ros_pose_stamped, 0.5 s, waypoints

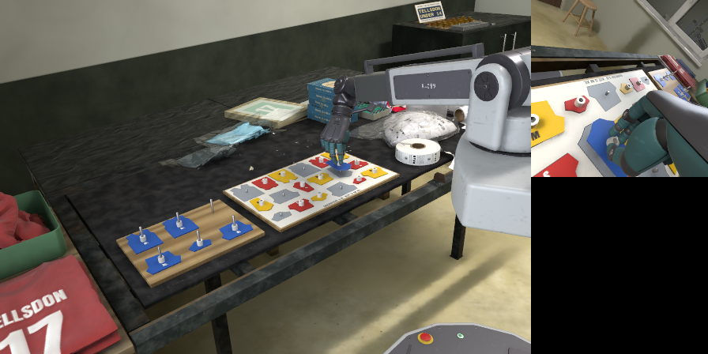R 509 -279 57, 0 0 -100, 6 100 0, 6, tips 16 36 122, 24 58 122, 6 58 122, -8 29 66, -17 31 59. Base. Camera 84 985 662, 43 -79 -44, -89 -45 -8
pose: {position: {x: 0.5093, y: -0.2788, z: 0.0572}, orientation: {x: 0.029, y: 1.000, z: -0.001, w: 0.001}}
gripper: {position: 0.0064}
thumb: {thumb_x: 0.0156, thumb_y: 0.0362, thumb_z: 0.1216}
index: {index_x: 0.0241, index_y: 0.0577, index_z: 0.1218}
middle: {middle_x: 0.0065, middle_y: 0.0576, middle_z: 0.1222}
ring: {ring_x: -0.0079, ring_y: 0.0288, ring_z: 0.0663}
little: {little_x: -0.0169, little_y: 0.0308, little_z: 0.0587}
base: {forward: 0.0000, left: 0.0000, turn_left: 0.000}

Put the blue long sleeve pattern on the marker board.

pose: {position: {x: 0.5069, y: -0.2800, z: 0.0403}, orientation: {x: 0.050, y: 0.999, z: -0.001, w: 0.001}}
gripper: {position: 0.0000}
thumb: {thumb_x: 0.0162, thumb_y: 0.0419, thumb_z: 0.1196}
index: {index_x: 0.0233, index_y: 0.0543, index_z: 0.1208}
middle: {middle_x: 0.0063, middle_y: 0.0543, middle_z: 0.1208}
ring: {ring_x: -0.0081, ring_y: 0.0290, ring_z: 0.0645}
little: {little_x: -0.0168, little_y: 0.0309, little_z: 0.0598}
base: {forward: 0.0001, left: -0.0001, turn_left: 0.001}
